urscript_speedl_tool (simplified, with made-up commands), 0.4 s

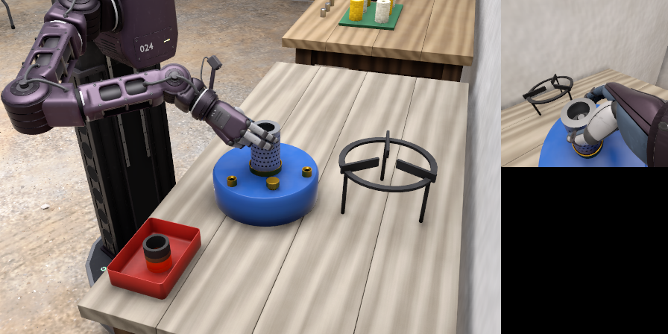R 11 525 903, 70 63 32, 42 0 -91, 53, tips 14 7 105, 20 73 105, 5 73 105, -9 36 47, -18 35 42. Base. Camera 1474, -2 55 83, 100 3 0

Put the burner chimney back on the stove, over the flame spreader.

speedl(in_tool([0.082, 0.019, -0.037, -0.01, -0.02, 0.01]), a=5)
rq_move(40)
set_thumb([-0.002, -0.052, 0.001])
set_index([0.001, 0.034, 0.000])
set_middle([0.000, 0.038, 0.002])
set_ring([0.000, -0.001, 0.003])
set_little([0.000, -0.001, 0.004])
set_base([0.000, 0.000, 0.000])
